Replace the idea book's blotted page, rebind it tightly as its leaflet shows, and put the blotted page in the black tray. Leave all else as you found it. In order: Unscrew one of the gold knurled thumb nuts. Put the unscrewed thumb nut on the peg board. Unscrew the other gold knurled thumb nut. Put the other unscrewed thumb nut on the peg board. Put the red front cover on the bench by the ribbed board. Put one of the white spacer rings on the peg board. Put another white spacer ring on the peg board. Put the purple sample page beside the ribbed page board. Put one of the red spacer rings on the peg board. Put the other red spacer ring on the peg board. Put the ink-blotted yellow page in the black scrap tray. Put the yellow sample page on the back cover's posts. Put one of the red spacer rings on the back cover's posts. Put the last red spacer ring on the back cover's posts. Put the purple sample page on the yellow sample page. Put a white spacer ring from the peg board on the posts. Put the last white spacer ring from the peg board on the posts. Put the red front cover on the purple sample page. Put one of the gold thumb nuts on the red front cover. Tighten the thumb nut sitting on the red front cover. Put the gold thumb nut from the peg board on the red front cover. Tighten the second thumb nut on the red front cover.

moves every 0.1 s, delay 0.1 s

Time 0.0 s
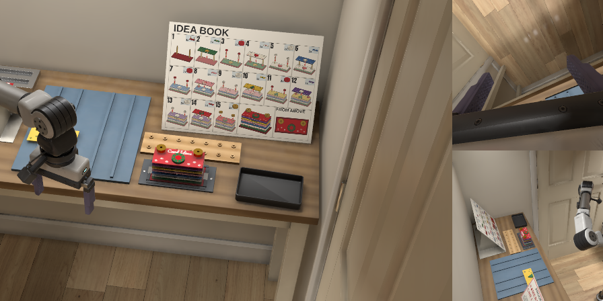C544 R432802514500600500408500540110e362767565

hold
B501499501
B502495504
B505489507
B508482511
B511477515
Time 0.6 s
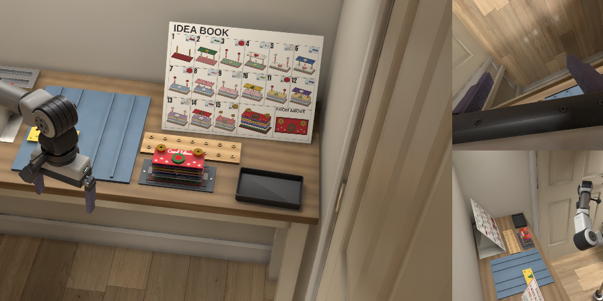C544 R433802515500600500408500539110e362767565

B513472519
B514468521
B516464524
B518461526
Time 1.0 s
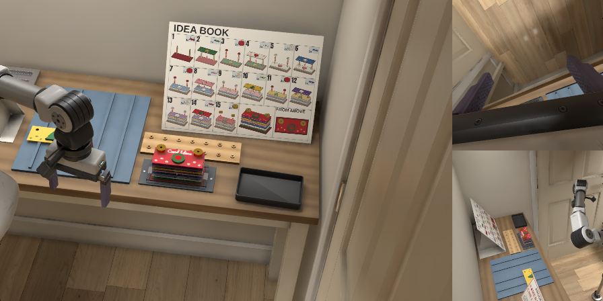C544 R441802520500600500406500534110e367767566

B520459528
B521457529
B521456530
B521456530
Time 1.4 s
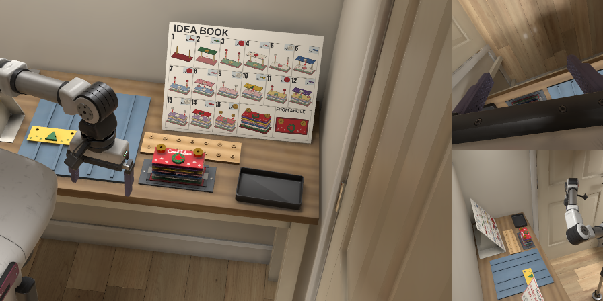C544 R452802528500600500404500527110e375767568

B521456529
B520457528
B519459527
B518462526
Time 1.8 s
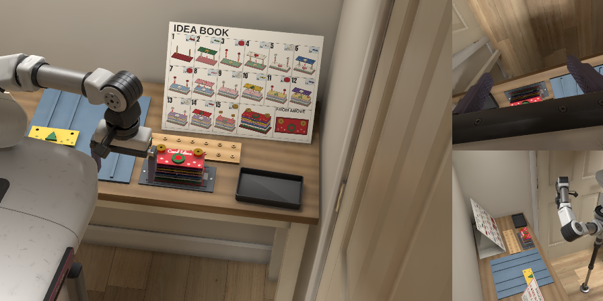C544 R463802537500600500402500519110e383767571

B516466524
B514470521
B512474517
B510479514
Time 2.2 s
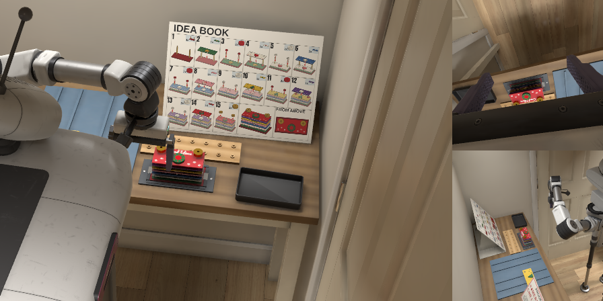C544 R471802545500600500401500512110e389767573

B507484510
B504490507
hold
hold
